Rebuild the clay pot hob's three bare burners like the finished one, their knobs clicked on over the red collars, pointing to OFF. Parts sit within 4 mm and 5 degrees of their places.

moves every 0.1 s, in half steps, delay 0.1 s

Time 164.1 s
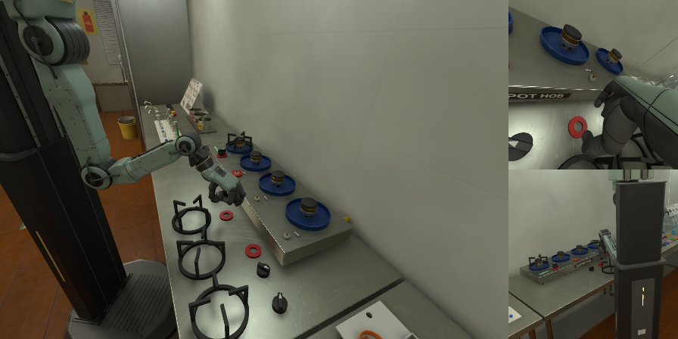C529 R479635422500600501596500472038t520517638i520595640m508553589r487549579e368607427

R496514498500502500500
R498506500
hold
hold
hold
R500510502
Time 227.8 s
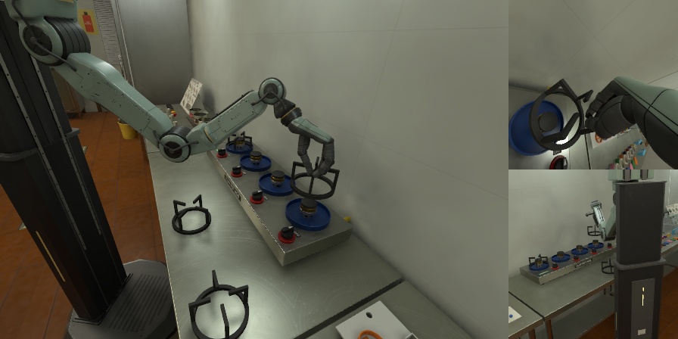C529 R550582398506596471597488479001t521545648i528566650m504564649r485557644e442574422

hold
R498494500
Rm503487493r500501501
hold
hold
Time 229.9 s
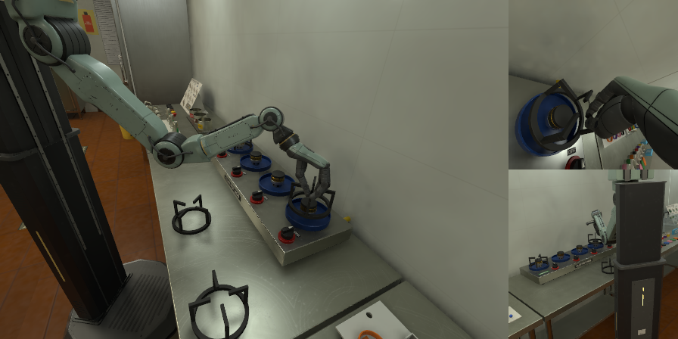C529 R550603398506596471597488480001t521545648i528566650m503564649r485557644e435580422

R498522500
R498520500t502542477r499502501
R498520502
R498520502
R498514502500498498500
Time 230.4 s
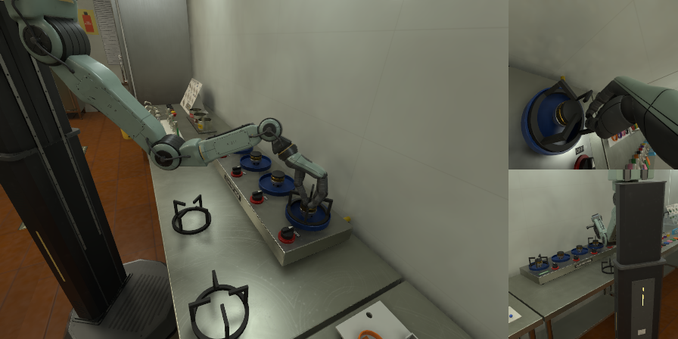C529 R550611398506595471597487480001t520545648i528566650m503564649r484558644e433582422

R500504502498498498500
R498500502
hold
hold
hold
R500502500500502502500t500523491i498484493m502493496r500501501
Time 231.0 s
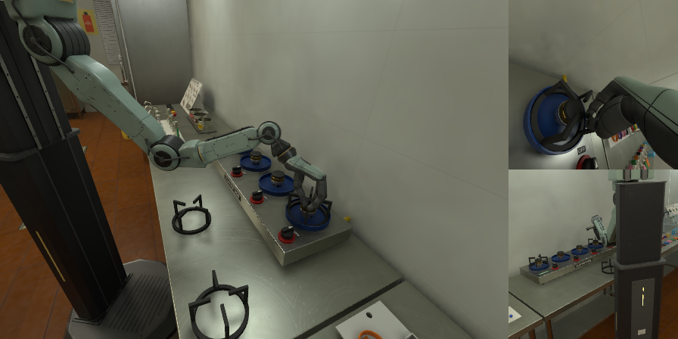C529 R550612398507595469597487481001t520545648i528566650m503564649r484558644e432583423

Rt500501500i500499500m500499500r500499500
R500502502502500500500t500499500i501500500m500501500r500501500
Ri501501500
Rt500500499m500501499r500502500
Ri500501499r500503500
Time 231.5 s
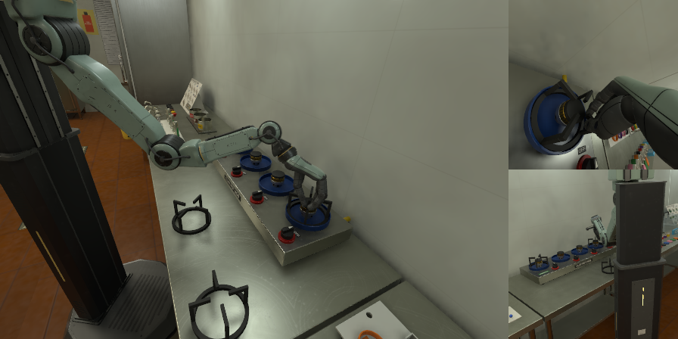C529 R550612398506595469597487480006t520542648i528568650m503566649r484558644e433582423

Rt500496500i500505500m499505500r500507501
Rt499492500i499509499m500511500r499512501
Rt499494501i499506500m502508501r500514501
Rt500498501r500511501
hold
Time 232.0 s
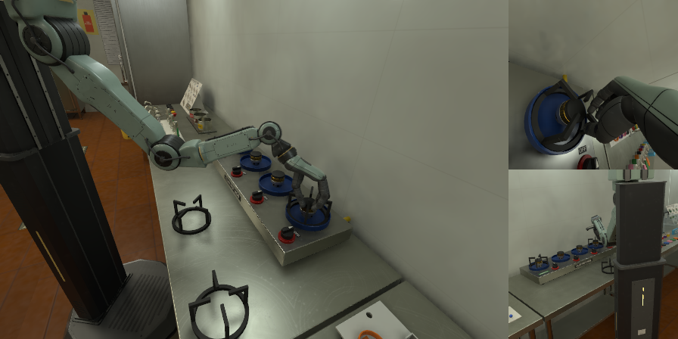C529 R550612398506595470597487480021t520536649i527576650m504576650r484575645e433582423

Rt500502500m501500500r500502500
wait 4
R500500498
hold
hold
hold
R498482498t500496500i500503500m500503500r500503500
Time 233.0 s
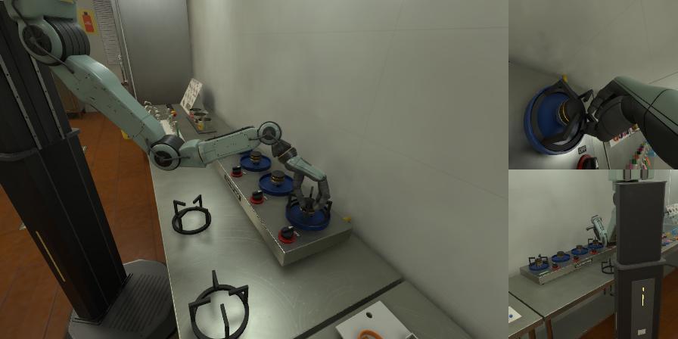C529 R550612398506595470597487480019t520537649i527576650m505576650r484576645e433582423

R491462493500502500500
R474456474500508500500
R454462454500514500500m500501500
R437482439500520500500
R428500432498522502500
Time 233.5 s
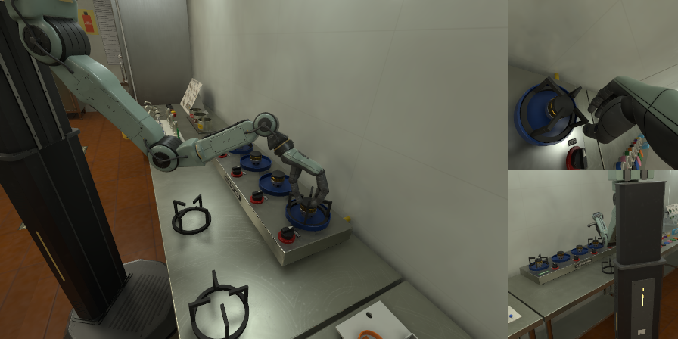C529 R542603391505595469595486473026t519533649i527579650m505579650r484579645e429585420

R426510430498524502500
R428514432500526502500
R428516430498526502500
R426516428498526502500
R426516428500526502500
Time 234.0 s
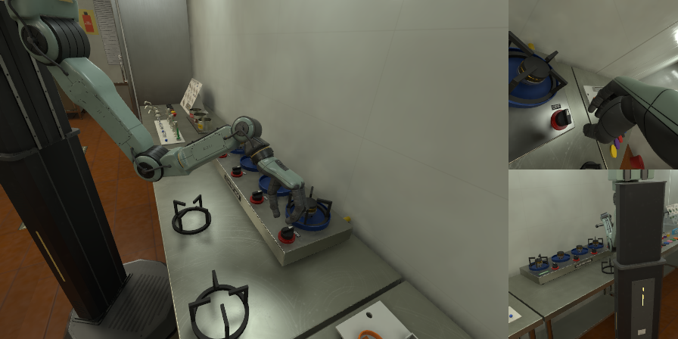C529 R522606372497595468587487452026t519533649i527579650m505579650r484579645e418592416

R428516430500526502500
R428518430498526502500
R428520430498526502500
R428522432498528502500
R428522432498528502500
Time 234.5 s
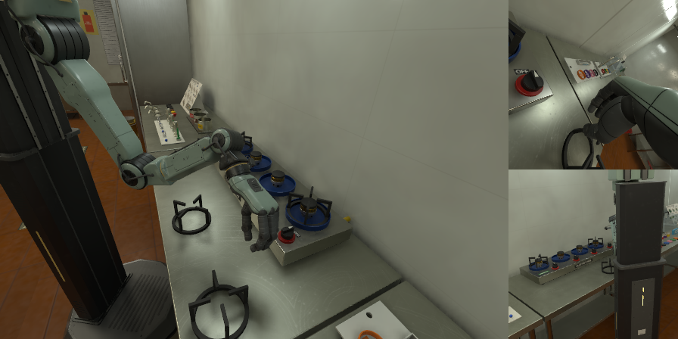C529 R501611352489595471572487432026t519533649i527579650m505579650r484579645e408596412

R430524432498528502500
R432526432500528502500
R436526437500526502500
R443526447498522500500
R456526460498516500500
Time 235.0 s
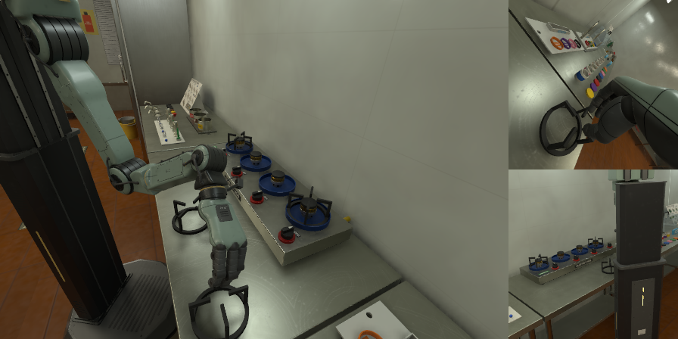C529 R480619333481595475551488415026t519533649i527579650m505579650r484579645e402598408

R472524474498510502500
R487518485498506502500
R493512493
R498506498500502500500
hold
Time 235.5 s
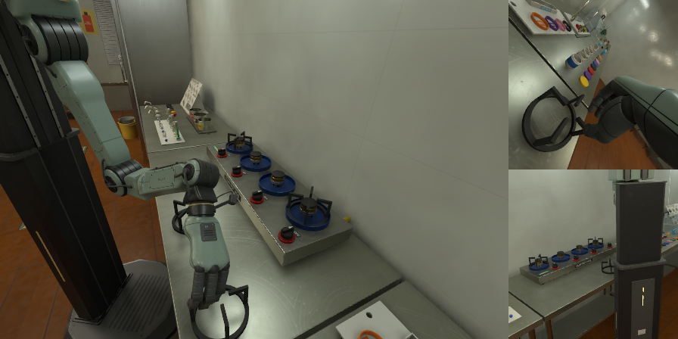C529 R476623329478595476546488412026t519533649i527579650m505579650r484579645e400599408

hold
R500510500
R500522500
R500528500
R500526500
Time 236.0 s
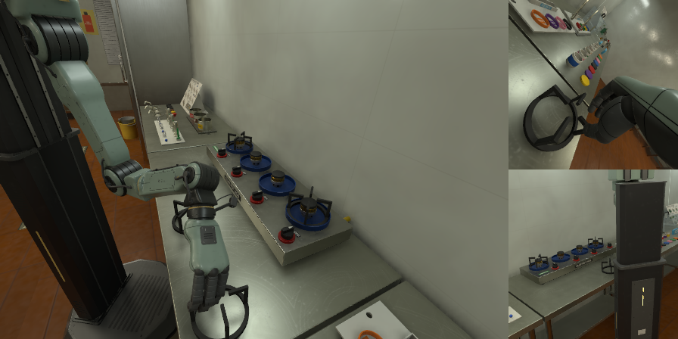C529 R476626329478594476546488412026t519533649i527579650m505579650r484579645e399599408

R500522500
R500518500t500502500i500498500m500498500r500499500
R500512500t500505500i500495500m500495500r500496500
R500508500i500495500m500495500r500496500
Rt500504500i500495500m500495500r500495500
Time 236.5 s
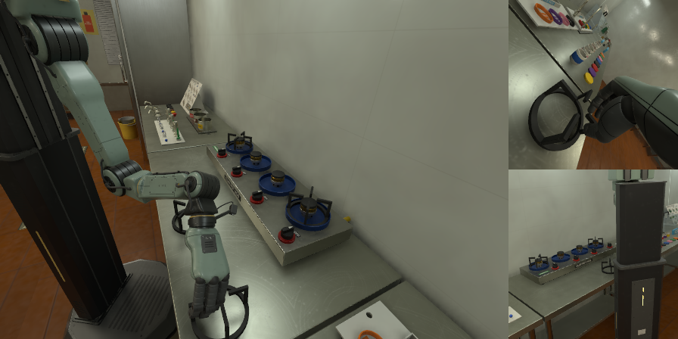C529 R476631329478594476546488412019t520537649i527575650m505575650r484577645e398600409

Rt500504500i500495500m500495500r500495500
Rt500504500i500495500m500495500r500495500
Rt500504500i500494500m500494500r500495500
Rt500504500i500494500m500494500r500495500
Rt500504500i500499500m500494500r500495500
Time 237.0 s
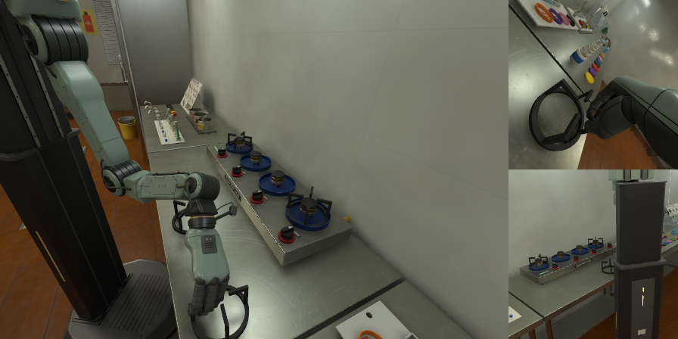C529 R476631329478594475546488412006t520542649i528568651m505567650r484569645e398600409

Rt500508498i499494498m500498499r500494500
Rt503525489i499484493m501493495r500495500
Rt505540479i499475488m501488492
Rt506543476i499472486m501486492r500498500
Ri499472486m501486493r501493497
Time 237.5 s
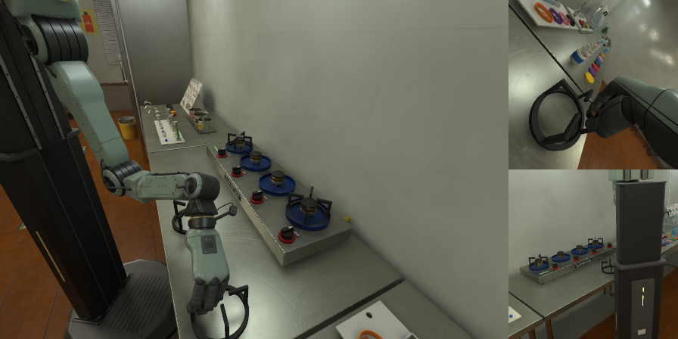C529 R476632329478595476546488412001t519546648i525567650m504566650r484562646e398600409

Ri501471486
hold
Rr501497499
hold
hold
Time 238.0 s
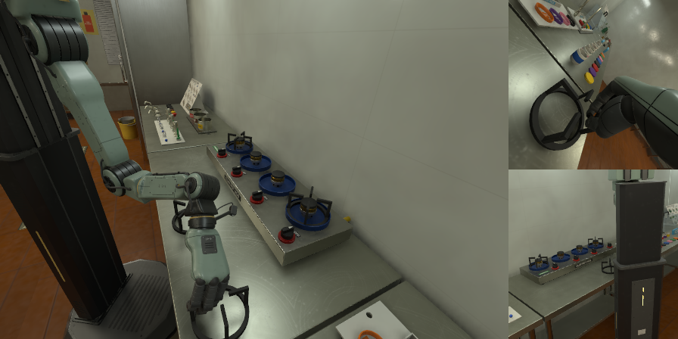C529 R476632329478594475546488412001t520546648i527567650m504565650r484559644e398600409

R500494502
R500486502
R503474506500498498500
R505462514500496498500
R513454535500494498500t504542477r500501501
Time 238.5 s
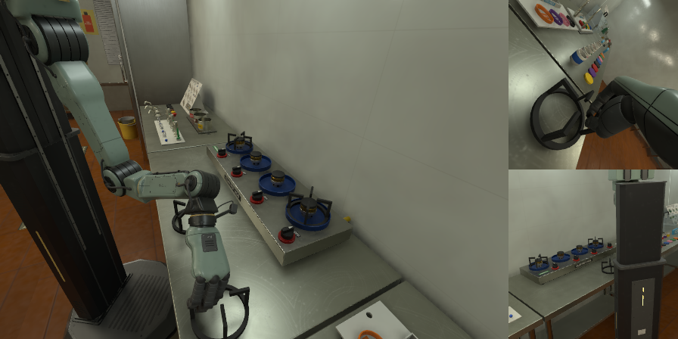C529 R477627330478594475547488413001t521546648i527567651m505565650r485557643e399600409

R523450554500490498500
R528454566502486498500
R528458568502484498500
R528460568502484498500
R528462566502486498500
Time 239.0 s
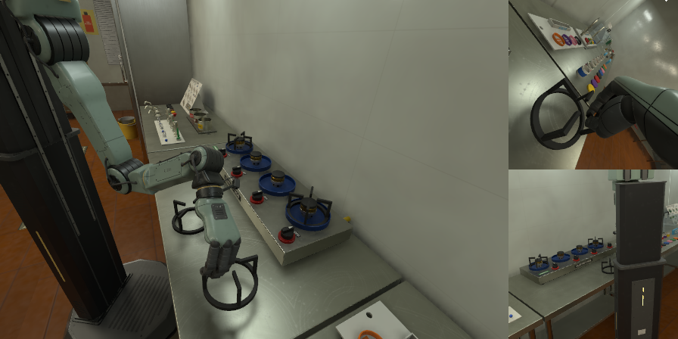C529 R483617345482595473557487419001t521546648i527567651m505565650r485557644e400600414

R528462566502486500500t503542477i499469484m502486492
R528460568502486500500
R528460568502484498500
R528462566502484498500
R528462566502484498500
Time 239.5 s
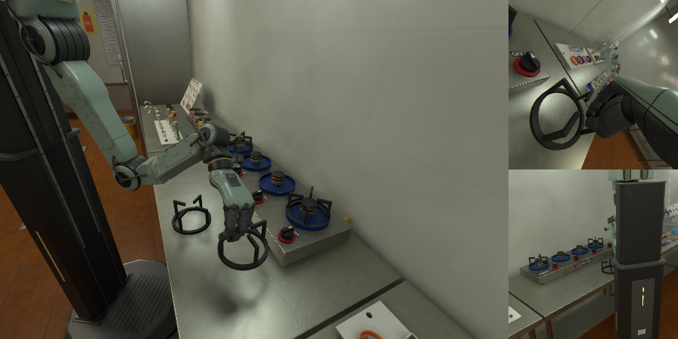C529 R491607364486595471568487428001t521546648i527567650m507565650r485558644e404599418

R528462566502484498500
R528460568502486498500
R528462568502486498500
R528462568502484498500
R528462566502484500500
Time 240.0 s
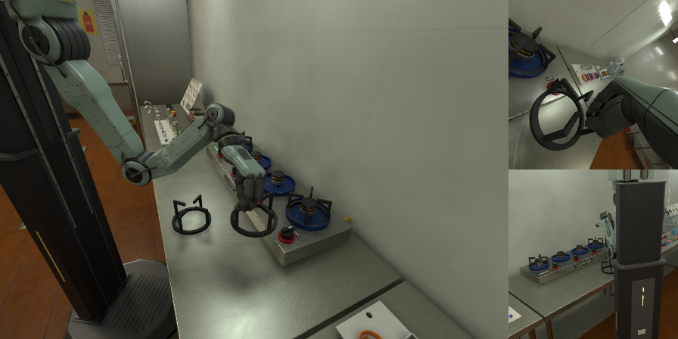C529 R500597384492595469578487439001t521546648i527567650m507565650r485558644e410597423

R526464566502484500500
R526466568504484498500
R528464568504484498500r499501501
R528464568502486498500
R528464568502486498500
